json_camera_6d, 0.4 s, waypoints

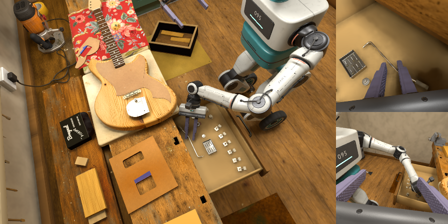R 109 -417 992, 63 77 -7, -77 63 -10, 128. L 112 126 1170, -6 93 36, -97 -14 21, 26. Camera 1124, -13 -45 -88
{"right": {"position": [0.109, -0.417, 0.992], "rotation": [0.032, -0.115, -0.993, -0.773, 0.626, -0.097], "gripper": 0.128}, "left": {"position": [0.112, 0.126, 1.170], "rotation": [-0.252, 0.337, -0.907, -0.966, -0.143, 0.215], "gripper": 0.026}}

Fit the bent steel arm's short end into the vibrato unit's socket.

{"right": {"position": [0.109, -0.417, 0.992], "rotation": [0.031, -0.115, -0.993, -0.773, 0.626, -0.097], "gripper": 0.128}, "left": {"position": [0.130, 0.125, 1.168], "rotation": [-0.096, 0.315, -0.944, -0.991, 0.055, 0.119], "gripper": 0.018}}
